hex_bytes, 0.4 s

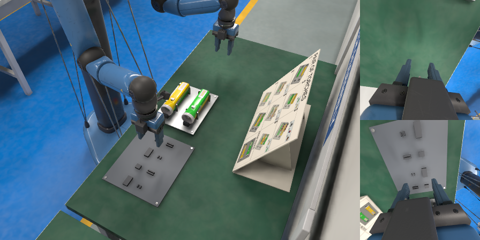R -115 840 653, 0 100 1, -88 0 48, 60. L 167 839 1123, 0 100 0, -88 0 48, 45. Base. Camera 940, -2 75 66, 100 2 0

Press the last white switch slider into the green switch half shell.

8E48337F98008008005D4800800800800800800848800800800
